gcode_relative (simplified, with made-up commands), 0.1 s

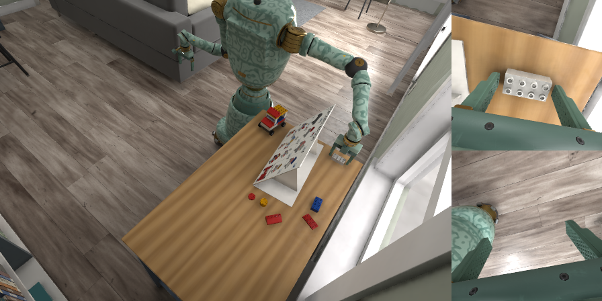R 194 -472 681, 1 0 -100, 5 -100 0, 110. L 229 717 762, 0 0 -100, -8 100 0, 78. Base. Camera 1216 809 1741, -49 -40 -78, -69 72 6

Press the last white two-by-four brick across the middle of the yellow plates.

T2 G91 G1 X0.4 Y0.2 Z-0.5 A0.0 B0.2 C0.0 S38.8
